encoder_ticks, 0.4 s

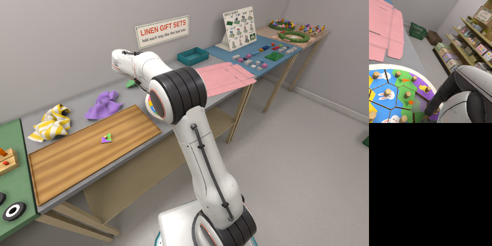R joints -16 32 76 -73 124 90, 617 31 47, -2 -6 -100, -42 -91 6, 0, tips 22 53 176, 23 81 178, 9 64 89, -15 61 80, -31 60 72. Torso joints 357. Base. Camera 17 132 583, 64 -21 -74, -31 -95 0
1862,2409,2913,1213,3461,3074,0,22,53,176,23,81,178,9,64,89,-15,61,80,-31,60,72,357,0,0,2048

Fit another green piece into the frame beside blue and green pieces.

1862,2411,2915,1218,3454,3080,0,23,61,173,24,73,175,9,64,89,-15,60,80,-31,60,72,357,0,0,2048
